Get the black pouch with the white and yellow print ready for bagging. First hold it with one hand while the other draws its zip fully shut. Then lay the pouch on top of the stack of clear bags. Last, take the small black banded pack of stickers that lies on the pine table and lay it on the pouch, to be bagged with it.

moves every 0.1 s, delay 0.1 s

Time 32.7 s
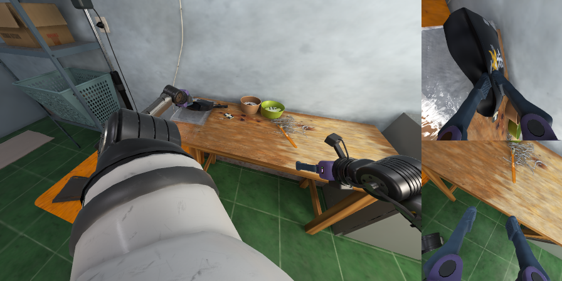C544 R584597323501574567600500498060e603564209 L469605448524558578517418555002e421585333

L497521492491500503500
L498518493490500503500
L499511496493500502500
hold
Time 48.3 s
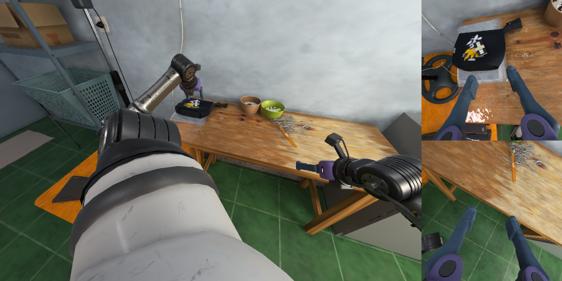C544 R584597323501574567600500498060e603564209 L480584422509581558599500485058e422576342

done
